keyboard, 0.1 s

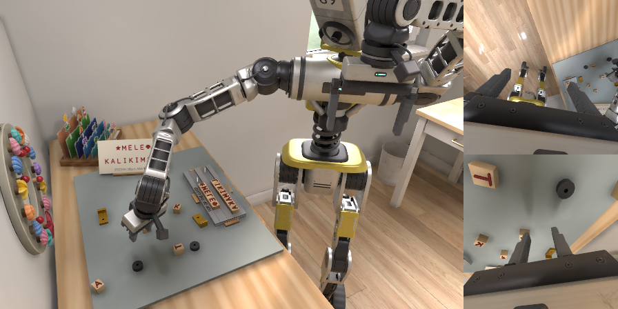R -253 691 667, -31 92 25, -62 0 -79, 41. L 248 291 552, 0 100 0, -99 0 16, 110. Base. Camera 766, 0 54 84, 100 0 0

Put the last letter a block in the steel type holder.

R> a10 r1 s16 q11
